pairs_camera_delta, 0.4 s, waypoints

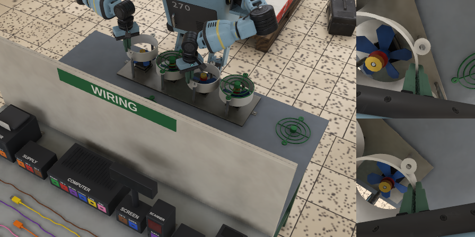R -236 -327 2085, -2 69 72, -91 28 -30, 3. L 49 -172 2003, -1 69 73, -91 30 -29, 4. Base. Camera 1445, 1 -69 -73

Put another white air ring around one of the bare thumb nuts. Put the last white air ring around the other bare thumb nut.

R: position x=+0 y=+7 z=+7 rotation rx=+0.1 ry=+0.1 rz=-0.1 grip=-3 | L: rotation rx=-0.1 ry=+0.0 rz=+0.0 grip=-4 | base forward=+0 left=+0 turn_left=+0.0
